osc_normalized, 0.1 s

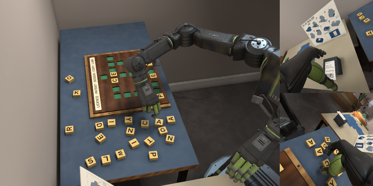R 445 -371 70, 0 0 -100, -3 100 0, 43, tips 15 18 124, 24 76 125, 6 76 125, -10 40 66, -21 39 59. L 402 79 221, 1 0 -100, -100 0 -1, 96, tips 15 12 123, 21 -106 124, 4 -106 125, -13 -107 122, -28 -104 102. Base. Camera 934 307 1016, -38 -59 -71, -85 53 0

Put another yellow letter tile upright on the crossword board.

[0.100, 0.134, -0.018, 0.002, -0.006, 0.060, 0.09, 0.000, 0.000, 0.000, 0.000, 0.000, 0.000, 0.000, 0.000, 0.000, 0.000, 0.000, 0.000, 0.000, 0.000, 0.000, 0.000, 0.000, 0.000, 0.000, 0.000, 0.000, -1.00, 0.000, 0.000, 0.000, 0.000, 0.000, 0.000, 0.000, 0.000, 0.000, 0.000, 0.000, 0.000, 0.000, 0.000, 0.000, 0.000, 0.000, 0.000]
